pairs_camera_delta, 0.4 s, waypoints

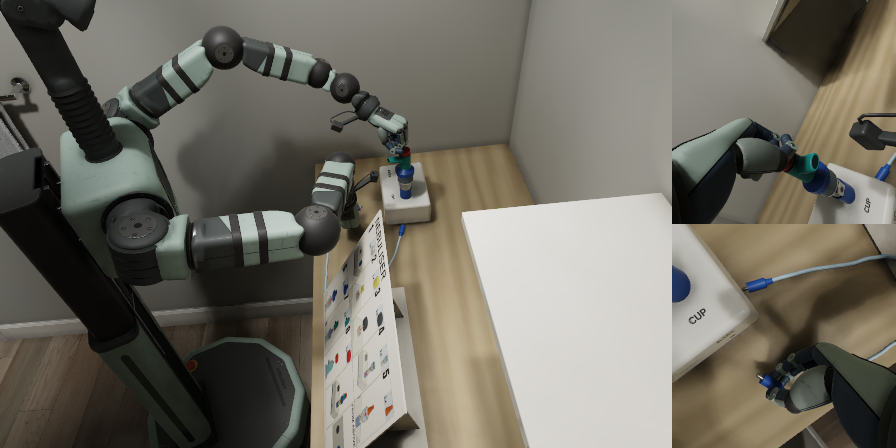R 46 -34 1324, 5 -19 98, 18 97 18, 9, tips 12 27 104, 20 48 106, 5 50 105, -8 36 47. L 154 -174 1198, 35 75 56, -80 -6 59, 0, tips 29 -55 86, 17 -35 53, 5 -34 54, -8 -32 50. Base. Camera 1755, -12 -70 -70

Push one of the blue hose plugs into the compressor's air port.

R: position x=-6 y=-4 z=+7 rotation rx=+5.6 ry=+4.8 rz=+10.7 grip=-9 thumb thumb_x=+2 thumb_y=+12 thumb_z=-3 index index_x=-1 index_y=-7 index_z=-2 middle middle_x=+0 middle_y=-7 middle_z=-3 ring ring_x=+0 ring_y=+0 ring_z=+0 | L: position x=+0 y=+0 z=+0 thumb thumb_x=+0 thumb_y=+0 thumb_z=+0 index index_x=+0 index_y=+0 index_z=+0 middle middle_x=+0 middle_y=+1 middle_z=+0 ring ring_x=+0 ring_y=+0 ring_z=+0 | base forward=+0 left=+0 turn_left=+0.0
